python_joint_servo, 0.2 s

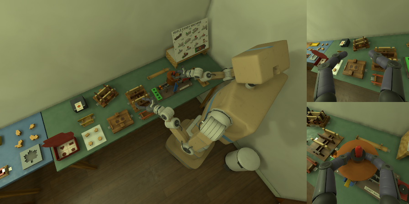R joints 20 13 -51 101 24 -61 115, 503 -97 222, 78 17 -60, 16 -99 -7, 28, tips 0 -22 145, 0 22 146. L joints -2 10 5 132 -4 -63 86, 481 340 363, 92 10 -37, -1 -96 -28, 51, tips 0 34 145, 0 -33 146. Torso joints 745. Base. Camera 101 634 1303, 29 -34 -89, -74 -67 1
right.servo_j([0.344, 0.228, -0.895, 1.763, 0.414, -1.060, 2.009])
right.gripper.move(0.028)
right.move_thumb(0.000, -0.022, 0.145)
right.move_index(0.000, 0.022, 0.146)
left.servo_j([-0.035, 0.171, 0.079, 2.310, -0.076, -1.091, 1.507])
left.gripper.move(0.051)
left.move_thumb(0.000, 0.034, 0.145)
left.move_index(0.000, -0.033, 0.146)
torso.move(0.745)
base.move(0.000, 0.000, 0.000)

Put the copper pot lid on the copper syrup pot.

right.servo_j([0.338, 0.231, -0.891, 1.765, 0.410, -1.055, 2.010])
right.gripper.move(0.014)
right.move_thumb(0.000, 0.008, 0.130)
right.move_index(0.000, -0.022, 0.120)
left.move_index(0.000, -0.034, 0.146)
